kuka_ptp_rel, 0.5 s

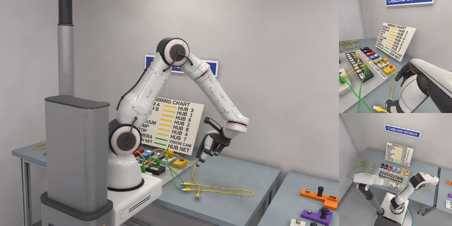R joints 40 23 115 -106 -74 108, 489 -118 123, -19 42 -89, 89 46 3, 45, tips 21 21 176, 21 112 176, 9 62 106, -14 57 94, -31 56 85. Torso joints 573. Base. Camera -860 -716 671, 85 48 -22, 51 -86 6

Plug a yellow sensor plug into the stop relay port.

PTP_REL {A1 1.62, A2 6.60, A3 1.14, A4 0.35, A5 2.20, A6 -6.21}
GRIP(45.0)
